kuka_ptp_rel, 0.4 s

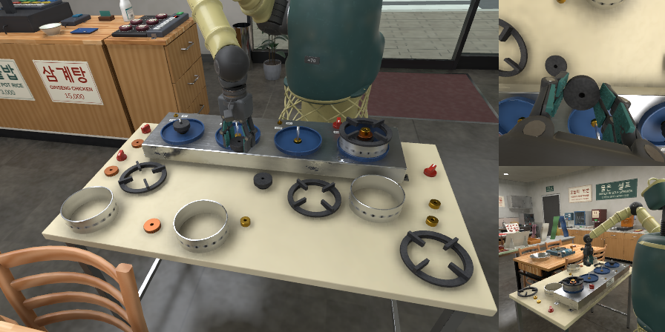R joints 131 16 41 101 -50 -55 54, 734 -30 142, 0 0 -100, 0 -100 0, 56. Torso joints 526. Base. Camera 1388 390 665, -67 -40 -62, -47 88 -6

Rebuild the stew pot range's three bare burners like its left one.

PTP_REL {A1 6.22, A2 4.84, A3 -1.38, A4 8.81, A5 -0.63, A6 0.27, A7 1.59}
GRIP(46.1)
